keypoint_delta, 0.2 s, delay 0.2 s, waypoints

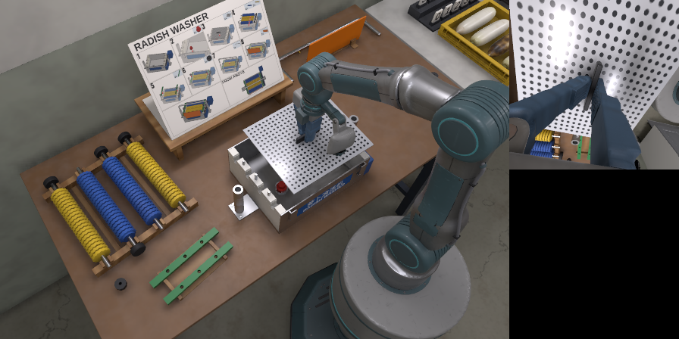R 151 982 704, 1 100 2, 56 1 -83, 7. Base. Camera 1172, 0 86 52, 100 0 0

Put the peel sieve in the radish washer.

R482512482500500490492500502 B501500500
